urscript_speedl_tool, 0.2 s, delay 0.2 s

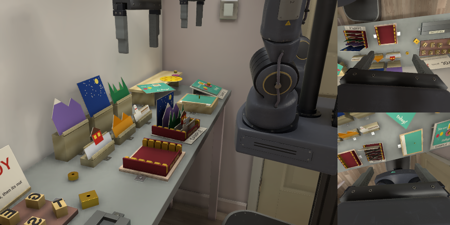R 81 53 1029, 0 100 0, 49 0 87, 110. L -64 78 640, 0 100 0, -52 0 -86, 102. Camera 1203, 0 35 94, 100 -1 0

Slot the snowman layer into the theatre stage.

speedl(in_tool([0.001, 0.104, 0.003, 0.00, 0.00, 0.00]), a=5) # right
rq_move(0) # right
speedl(in_tool([-0.110, -0.109, 0.044, -0.01, -0.03, 0.70]), a=5) # left
rq_move(129) # left
